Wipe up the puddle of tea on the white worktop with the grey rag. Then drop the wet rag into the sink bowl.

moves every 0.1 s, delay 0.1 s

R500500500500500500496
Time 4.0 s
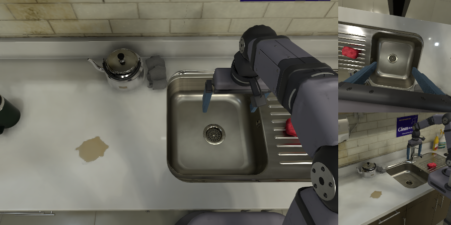C564 R544669333501600500400501500128e550567263

R496502504501500500500
R490504510502499500487
R481507518503498500500
R473510526505497501489
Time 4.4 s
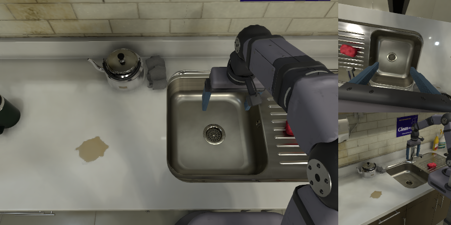C564 R541670336501600502400501499114e550567264

R468512531507496501500
R465513534508496501489
R463513535508496501500
R463513536508496501489
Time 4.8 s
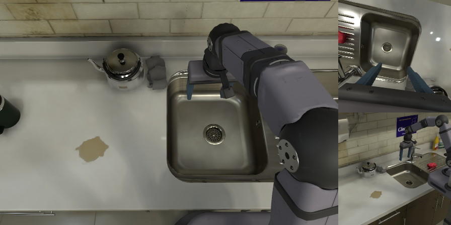C564 R527676349499599511400500493092e545571272

R463513536508496501500
R463513536508497502489
R463513536508496502500
R464513536508496501491
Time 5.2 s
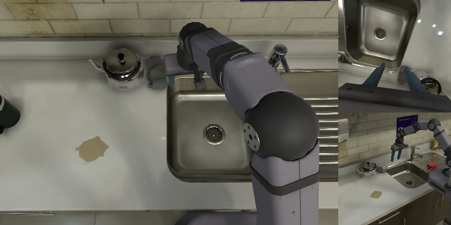C564 R510682365497598522401499488070e537579282

R465512535508496501500
R466512533508496501495
R472510528507497501500
R479507520505498501500
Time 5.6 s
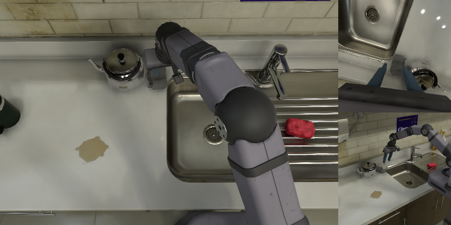C564 R495687379494595532402500481056e529590290

R488503512503499501500
hold
hold
hold
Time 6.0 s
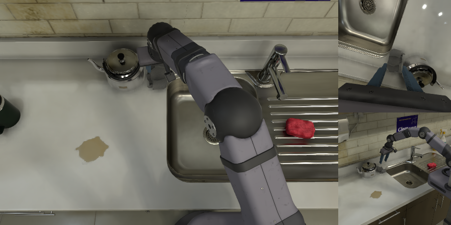C564 R491689383493594535402500480056e526595293

R500502501
R500509504
R499519508
R497532514
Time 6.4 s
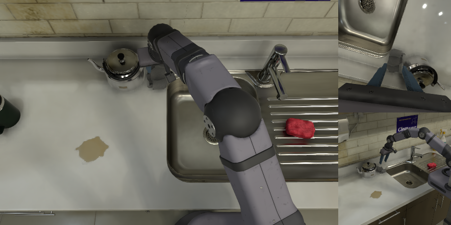C564 R491691384493593535402500480056e526596294

R496541518
R497543518
R498539516
R498530512
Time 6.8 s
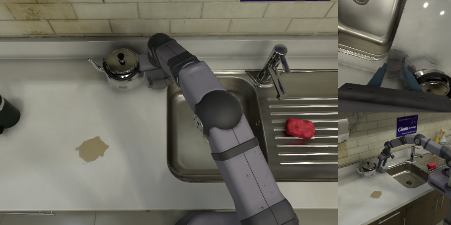C564 R489708391493594534402500480056e524611301

R498521508
R499510504
hold
hold
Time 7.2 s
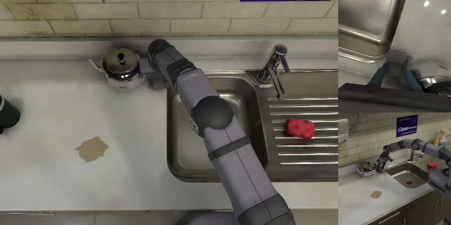C564 R489716394493594535402500480056e523621304

hold
R500501501500500500460
R500502501500500500490
R500502500500500500490
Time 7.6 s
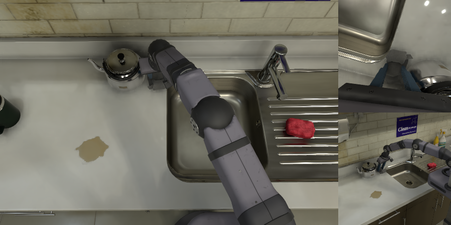C564 R489716394493593535402500480032e523621304

R500501500500500500490
R500500500500500500490
R500500500500500500493
R500500500500500500491
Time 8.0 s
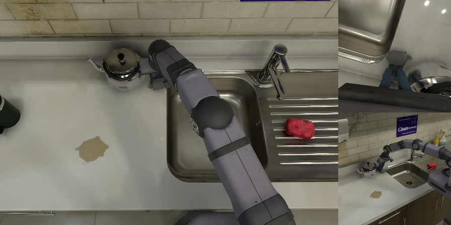C564 R489716394493593535402500480033e523622304

R500500500500500500490
R500501500500500500495
R500499499500500500492
R501493494500500500492
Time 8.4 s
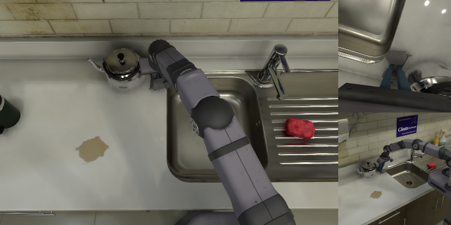C564 R489716394493593535402500480016e523622304

R501484489500500500492
R502472482
R503465476500500500500
R503461471500500500495
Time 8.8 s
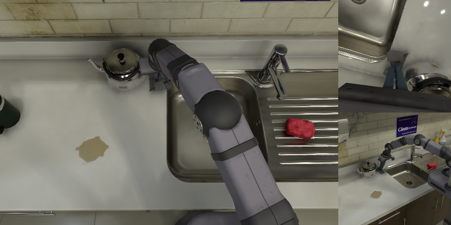C564 R490707388493593536402500480007e523611301

R500462469
R493467466498500499500
R485474463497500499500
R474483460494500499500
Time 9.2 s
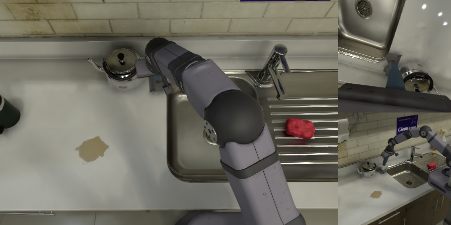C564 R489693377493593536402500480000e525592290

R467491459490500498500
R463498460489500498500
R460502461490500498500
R460503461491500498500
